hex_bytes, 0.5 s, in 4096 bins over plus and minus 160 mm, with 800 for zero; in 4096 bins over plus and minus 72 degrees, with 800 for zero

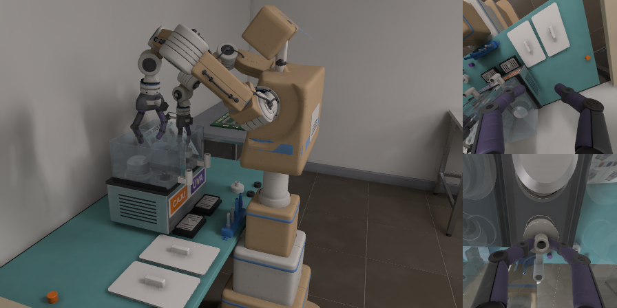R -191 580 1545, 1 100 2, 34 -2 94, 16, tips 0 -14 145, 0 19 146. L -246 394 1118, -7 100 6, -70 0 -71, 48, tips 0 33 146, 0 -32 146. Base. Camera 868, 1 37 93, 100 -3 0

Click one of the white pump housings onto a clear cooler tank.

8027F6909800800800FD88008008008008008008008008008008008009D1800800800800800800800800800
